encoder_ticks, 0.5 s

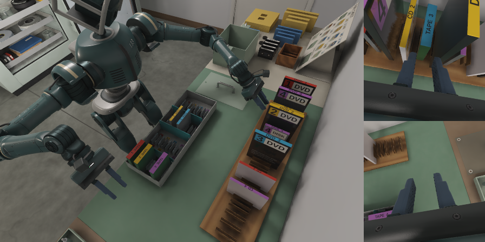R joints 98 88 -77 116 -102 68 30, 482 -418 293, 71 0 -71, 0 -100 0, 31. L joints 76 40 -75 79 -133 60 47, 690 246 145, 71 2 -71, 2 -100 0, 27. Torso joints 410. Base. Camera 795 -466 892, -39 47 -79, 82 57 -7
3161,3054,1169,3367,884,2827,2387,31,2909,2499,1195,2952,535,2729,2583,27,410,0,0,2048

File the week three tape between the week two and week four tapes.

3161,3055,1169,3367,884,2827,2387,31,2896,2459,1191,2871,532,2685,2556,27,410,0,0,2048
